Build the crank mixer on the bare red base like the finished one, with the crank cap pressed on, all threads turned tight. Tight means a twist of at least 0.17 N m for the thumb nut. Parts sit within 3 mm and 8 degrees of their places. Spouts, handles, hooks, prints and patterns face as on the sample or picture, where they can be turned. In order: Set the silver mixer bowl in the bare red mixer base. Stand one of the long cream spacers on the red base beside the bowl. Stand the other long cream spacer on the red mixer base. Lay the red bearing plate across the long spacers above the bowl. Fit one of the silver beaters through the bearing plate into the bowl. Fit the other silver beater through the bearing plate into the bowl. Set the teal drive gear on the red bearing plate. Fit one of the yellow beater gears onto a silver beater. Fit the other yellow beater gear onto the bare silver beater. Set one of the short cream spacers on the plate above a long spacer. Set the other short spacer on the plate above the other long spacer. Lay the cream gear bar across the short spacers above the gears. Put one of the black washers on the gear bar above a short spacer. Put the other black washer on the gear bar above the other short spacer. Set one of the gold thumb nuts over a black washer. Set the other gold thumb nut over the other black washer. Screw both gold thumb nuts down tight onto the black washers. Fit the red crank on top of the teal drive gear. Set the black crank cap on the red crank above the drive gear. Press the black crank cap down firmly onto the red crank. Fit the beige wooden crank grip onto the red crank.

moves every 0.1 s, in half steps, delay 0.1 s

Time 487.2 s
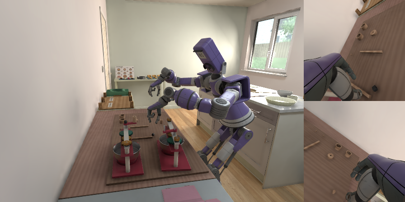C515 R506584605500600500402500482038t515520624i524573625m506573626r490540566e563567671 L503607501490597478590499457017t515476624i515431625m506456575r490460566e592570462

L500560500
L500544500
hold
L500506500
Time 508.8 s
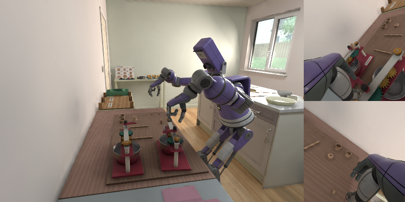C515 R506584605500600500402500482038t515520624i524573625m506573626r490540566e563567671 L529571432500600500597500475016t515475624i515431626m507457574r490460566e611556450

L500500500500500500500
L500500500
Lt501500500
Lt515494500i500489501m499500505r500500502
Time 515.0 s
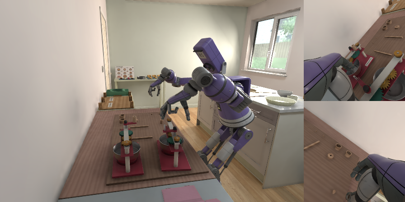C515 R506584605500600500402500482038t515520624i524573625m506573626r490540566e563567671 L529569432500600500597500475096t515512623i523394624m506394625r490460566e610554451

L498506526500498500500t500486502i500512502m500508500
L496512554500494500500t500484501i500514501m500512500
L493520581500490500500t500488500i500510500m500511500
L494524599500490500500t499489500i500509499m500512500
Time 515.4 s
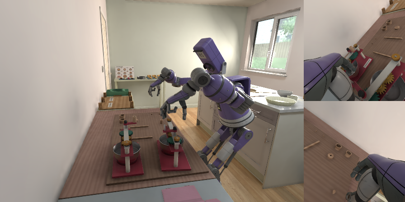C515 R506584605500600500402500482038t515520624i524573625m506573626r490540566e563567671 L528570439500600499597500477076t516496625i523409626m506404625r490460566e612556450

L493526606502490501500t499488500i500510500m500512500
L493526610502488501500t500485500i500511500m500512500e508508497
L493526610502488501500i500512500m500512500e500506500
L492526612501488498500t500493500i500511500m500512500e487506505
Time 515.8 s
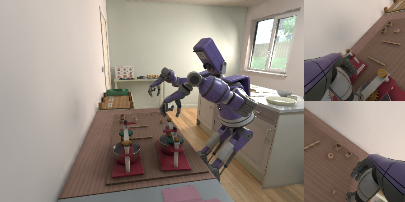C515 R506584605500600500402500482038t515520624i524573625m506573626r490540566e563567671 L527576464500600499599500486043t515479625i523423626m506421626r490460566e616559449

L492526607501490498500t500498500i500506500m500505500
L492524607502490501500t500498500i500503500m500505500
L491526609502488501500t501492498i500505499m500505499r500500499
L492526612500488500500t500499500i500501500m500502500r500499500
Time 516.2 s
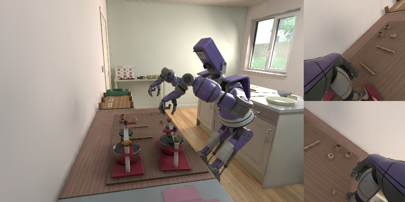C515 R506584605500600500402500482038t515520624i524573625m506573626r490540566e563567671 L525581486500600500600500494030t515475624i523431625m506430625r490460566e610562451

L492526607500488500500m500501500
L493526610500490500500
L493526610500488500500e431510542
L492524607500488500500r500501500e430508548
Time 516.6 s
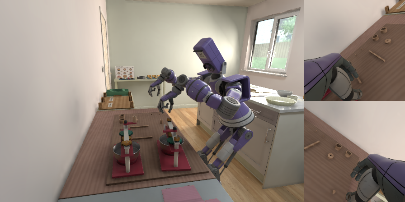C515 R506584605500600500402500482038t515520624i524573625m506573626r490540566e563567671 L523587508500600499600500502030t515475625i523431626m506431625r490459566e597565458

L490526611500488500500e425510557
L491526609502490501500e428512565
L492526607500490500500
L494526608500488500500
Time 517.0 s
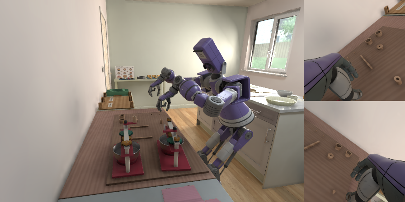C515 R506584605500600500402500482038t515520624i524573625m506573626r490540566e563567671 L521592531500600500599500510030t515476625i523431626m506431625r490460566e582567471

L492538603500488500500
L493548592500488500500
L496556567
L498558539e489524526
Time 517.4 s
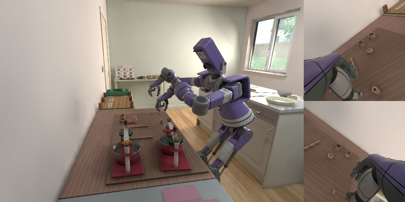C515 R506584605500600500402500482038t515520624i524573625m506573626r490540566e563567671 L520601549501600499598500518030t515476625i523431626m506431625r490460566e572572486

L500556518
L499550506
L499530502
L500512500
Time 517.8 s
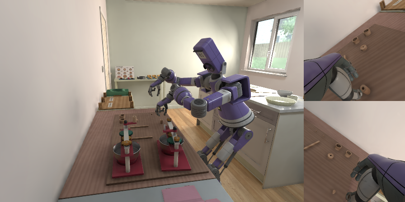C515 R506584605500600500402500482038t515520624i524573625m506573626r490540566e563567671 L520610552500600499598500518030t515476625i523431626m506431625r490460566e572576487

hold
hold
L500518500502500501500
L500536500
L500544500
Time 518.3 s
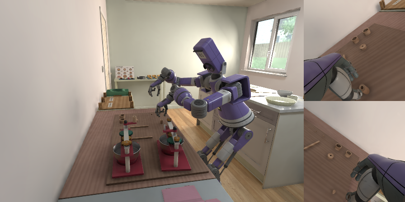C515 R506584605500600499402500482038t515520624i524573625m506573626r490540566e563567671 L520613552500600500598500518030t515476625i523431626m506431625r490460566e573579487

L500534500
L500528500
L500526500
L500516500
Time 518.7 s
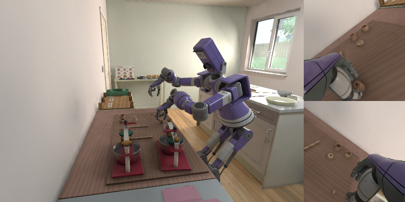C515 R506584605500600500402500482038t515520624i524573625m506573626r490540566e563567671 L520620552500600500598500518030t515476625i523431626m506431625r490460566e574582487

L500506500
hold
Lt500494500i500506500m500505500
hold
Lt500494500i500506500m500505500
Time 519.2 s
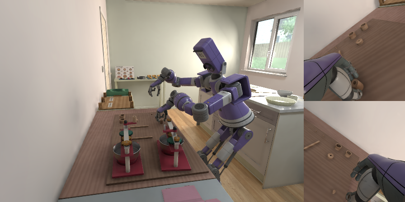C515 R506584605500600500402500482038t515520624i524573625m506573626r490540566e563567671 L520622552500600500598500518025t515473625i523434626m506433625r490460566e574583487

Lt500495500i500506500m500505500
Lt500495500i500506500m500505500
Lt500500499i500502500m500505500
Lt500500499i500501499m500503500
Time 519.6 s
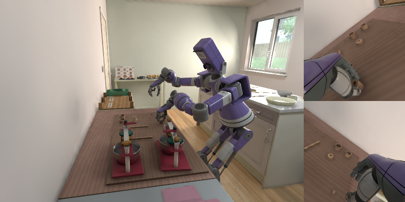C515 R506584605500600500402500482038t515520624i524573625m506573626r490540566e563567671 L520622552500600500598500518015t515469625i524439626m506439626r490460566e574583487

Lt501491497i499506498m500503498r500500499
Lt502483495i499509497m500504497r500500497
hold
Lt501485496m500504498r500500497
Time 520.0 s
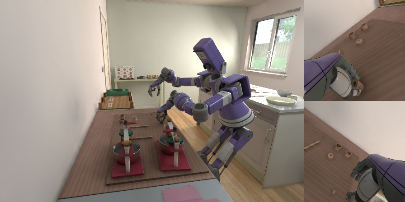C515 R506584605500600500402500482038t515520624i524573625m506573626r490540566e563567671 L520622552500600500598500518013t515467624i524440626m506441625r490460564e574583487

Li498509497m500505498r500500497
Lr500500497
Lm500506497r500500497
Lt501486496i498510497r500499497
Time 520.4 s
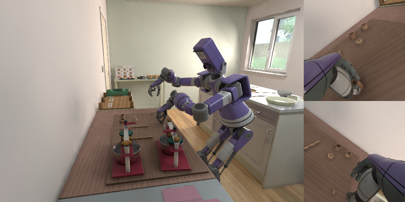C515 R506584605500600500402500482038t515520624i524573625m506573626r490540566e563567671 L520622552500600500598500518012t515466624i525440626m506440625r490460560e574583487

L500488500r500499497
L500466500t501485495m500507498e492478498
L499446488t502484495r500499498e494468490
L499434466e504464473
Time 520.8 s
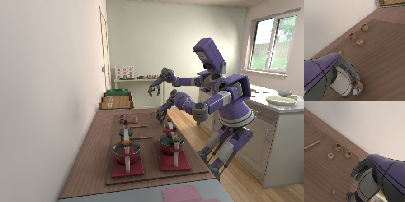C515 R506584605500600500402500482038t515520624i524573625m506573626r490540566e563567671 L520619552500600500598500518011t515467624i525441626m506440625r490459557e574581487

L499436439m500507497r500498499e518464453
L497446416t502483494i497510496
L497452398
L498454394i497511496m499508496
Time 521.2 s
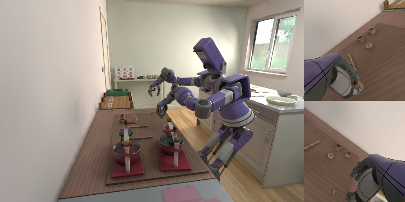C515 R506584605500600499402500482038t515520624i524573625m506573626r490540566e563567671 L519607541500600500598500518011t515466624i525441626m507440625r490457556e577574479

L498456396
L497456398502500501500t501482494e553470442
L496456395
L498456396
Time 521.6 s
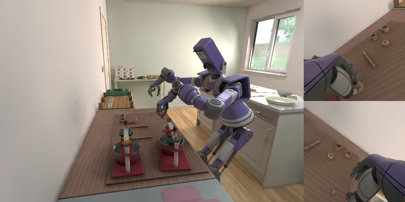C515 R506585605500600499402500482038t515520624i524573625m506573626r490540566e563567671 L519596517499600501598501518011t516466624i524440626m506441625r490457556e591568462

L498456396
L497456398
L498458396
L498456396e541474476
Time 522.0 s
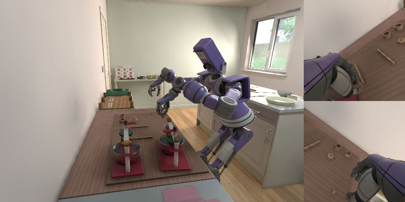C515 R506584605500600499402500482038t515520624i524573625m506573626r490540566e563567671 L518587496499600501598500518011t516466624i524440626m506441625r490457556e601563455

L498456396
L497456398
L498458396
L497456398
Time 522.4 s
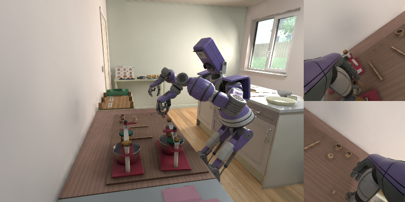C515 R506584605500600499402500482038t515520624i524573625m506573626r490540566e564567671 L518579477499600501598500518011t516466624i524440626m506441625r490457556e606560452

L498456399
L498456396
L497456398
L497456398
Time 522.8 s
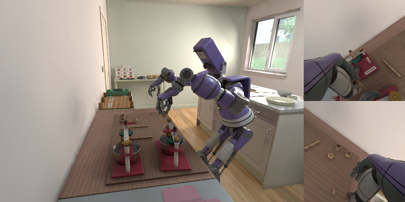C515 R506584605500600499402500482038t515520624i524573625m506573626r490540566e564567671 L518570456499600501598500518011t515466624i524440626m506441625r490457556e608557452

L498468405e488472507
L498488414
L500512437499498502500
L498532468
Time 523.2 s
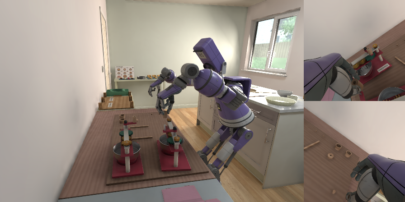C515 R506584605500600500402500482038t515520624i524573625m506573626r490540566e563567671 L517564435500600501598500518011t515466624i524440626m506441625r490457556e604551453

L500536491
L500520500
L500506500500500500500
hold
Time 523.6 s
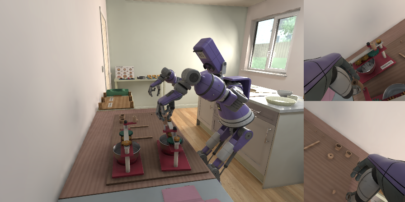C515 R506584605500600500402500482038t515520624i524573625m506573626r490540566e563567671 L517569432499600501598501518011t515466624i524440626m506441625r490457556e606554452

L499500502
L499502502
L498504499t500482494i498512496
L496508498
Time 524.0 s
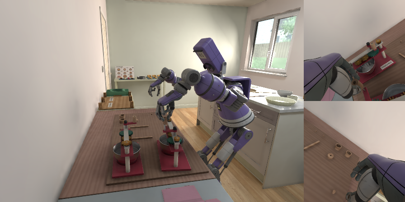C515 R506584605500600500402500482038t515520624i524573625m506573626r490540566e563567671 L517570432499600501598501518011t515466624i524440626m506441625r490457556e605554453

L498510499
L500508500
hold
hold
